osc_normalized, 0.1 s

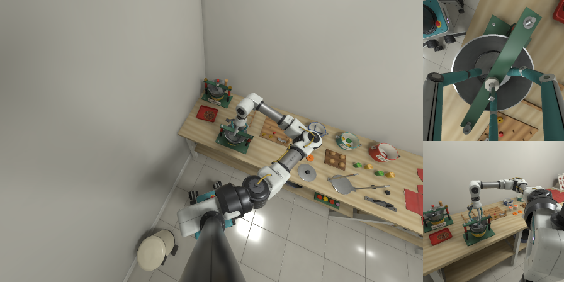R 443 -354 961, 0 0 -100, 72 -70 0, 54, tips 0 -33 200, 29 17 200, -29 17 200. Camera 48 -30 1892, 38 -12 -92, -32 -95 0

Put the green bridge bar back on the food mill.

[-0.002, -0.006, 0.075, 0.000, 0.000, 0.000, 0.55, 0.000, 0.050, -0.013, -0.056, -0.037, -0.019, 0.063, -0.031, -0.019]
